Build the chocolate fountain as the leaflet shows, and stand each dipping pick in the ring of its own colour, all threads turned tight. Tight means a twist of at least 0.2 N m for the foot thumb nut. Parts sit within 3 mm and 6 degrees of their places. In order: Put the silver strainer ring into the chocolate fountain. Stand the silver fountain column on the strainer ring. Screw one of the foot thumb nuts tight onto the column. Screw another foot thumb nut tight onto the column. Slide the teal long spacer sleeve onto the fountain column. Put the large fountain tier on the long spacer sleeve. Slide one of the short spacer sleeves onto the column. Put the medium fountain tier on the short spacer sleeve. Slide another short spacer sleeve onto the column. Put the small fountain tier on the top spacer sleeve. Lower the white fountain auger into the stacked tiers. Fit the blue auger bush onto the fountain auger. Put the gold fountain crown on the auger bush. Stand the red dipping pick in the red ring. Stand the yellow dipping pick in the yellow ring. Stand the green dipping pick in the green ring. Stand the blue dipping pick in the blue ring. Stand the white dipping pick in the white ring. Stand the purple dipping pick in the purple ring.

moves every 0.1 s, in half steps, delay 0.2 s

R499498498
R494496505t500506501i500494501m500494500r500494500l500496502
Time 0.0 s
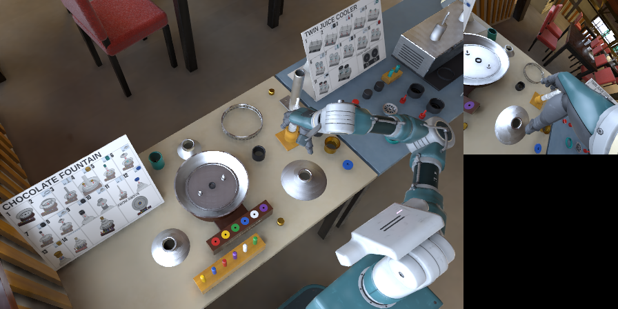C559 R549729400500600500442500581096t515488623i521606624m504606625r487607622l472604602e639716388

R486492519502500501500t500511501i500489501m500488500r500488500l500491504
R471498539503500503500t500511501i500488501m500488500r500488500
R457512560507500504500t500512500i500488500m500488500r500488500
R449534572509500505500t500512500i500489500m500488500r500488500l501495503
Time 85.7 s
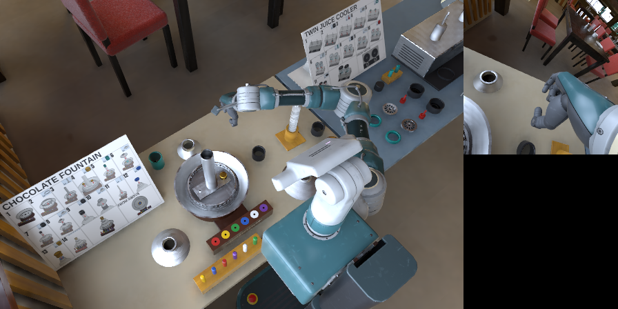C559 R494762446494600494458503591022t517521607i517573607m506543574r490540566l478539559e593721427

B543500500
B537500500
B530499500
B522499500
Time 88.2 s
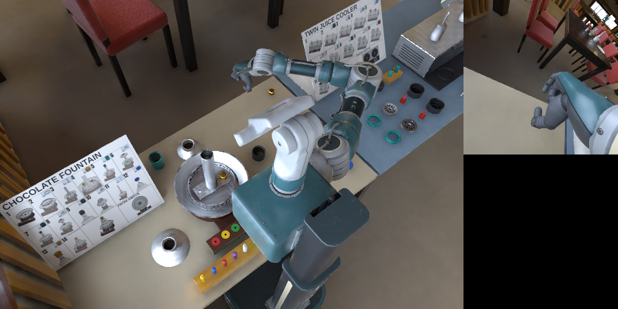C559 R511768488494600495450501587022t517521607i517573607m506543574r490540566l478539559e605718442

R584554547502492501500
R580558545502492501500
R567562539502494501500
R553562531502496501500
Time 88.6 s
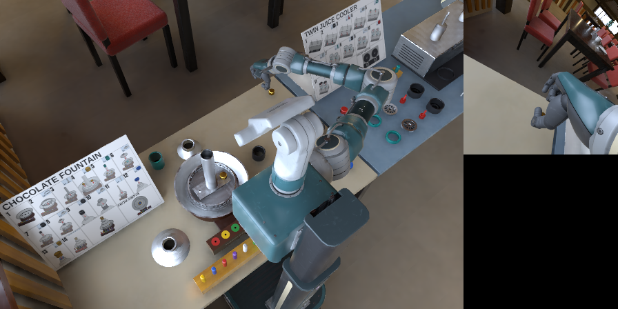C559 R529778499494600496445501584022t517521607i517573607m506543574r490540566l478539559e615718436

R532552518
R517538507
R504520499
hold
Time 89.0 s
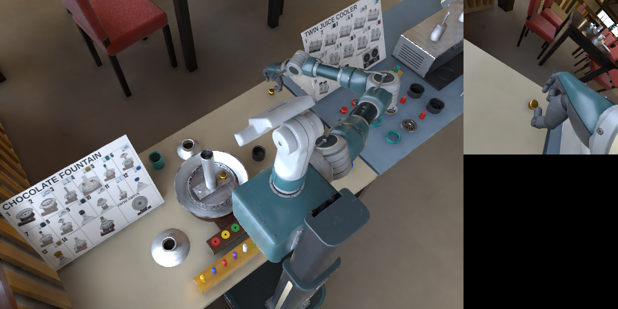C559 R540791506494600496442500582022t517521607i517573607m506543574r490540566l478539559e616719434

R499498498
R499498498500498500500
hold
hold
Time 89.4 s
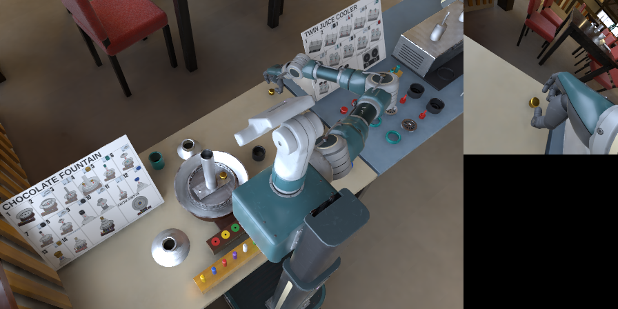C559 R541794506494600496442500582022t517521607i517573607m506543574r490540566l478539559e616720435

R499508498
R496518499501500498500
R496532499
R499536498t500503500i500497500
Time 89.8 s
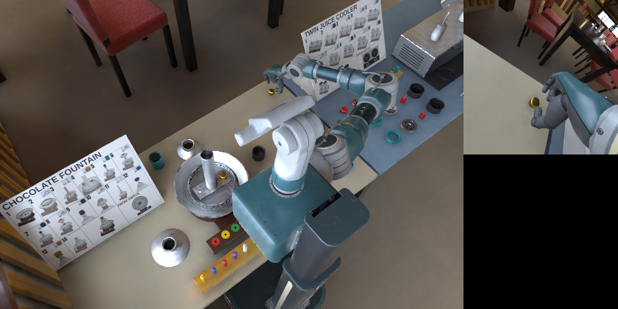C559 R541795506494600496442500581022t517521607i517573607m506543574r490540566l478539559e615721435

R499534496t501509500i501492500
R501524498t501512500i501488500e490506505
R499512498i501493501e492498506
Rt500503500i500498500e498500501
